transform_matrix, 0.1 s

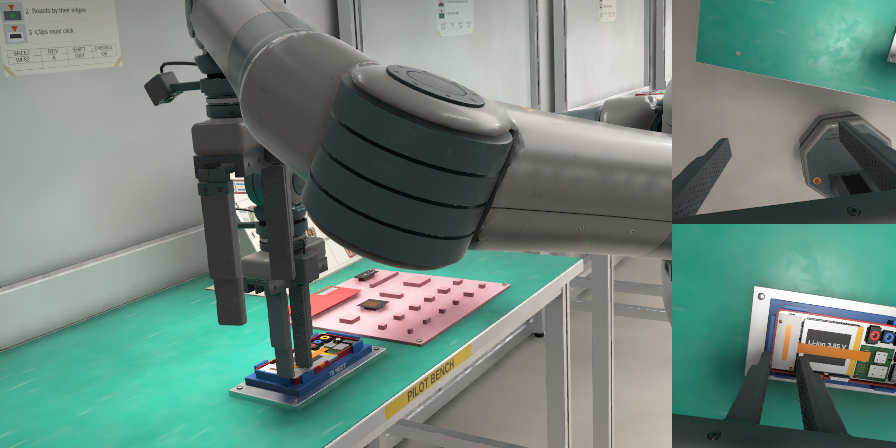R 613 11 40, 0 0 -100, -34 -94 0, 30. L 529 322 246, 0 0 -100, 0 -100 0, 128. Camera 233 1052 476, 27 -94 -22, -96 -27 -7
right matrix: 0.942 -0.336 -0.004 0.613 -0.336 -0.942 -0.001 0.011 -0.004 0.002 -1.000 0.040; gripper: 0.030
left matrix: 1.000 0.000 -0.002 0.529 0.000 -1.000 0.000 0.322 -0.002 0.000 -1.000 0.246; gripper: 0.128

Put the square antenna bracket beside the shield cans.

right matrix: 0.942 -0.336 -0.004 0.613 -0.336 -0.942 -0.001 0.010 -0.004 0.002 -1.000 0.042; gripper: 0.041
left matrix: 1.000 0.001 -0.004 0.529 0.001 -1.000 0.000 0.322 -0.004 0.000 -1.000 0.246
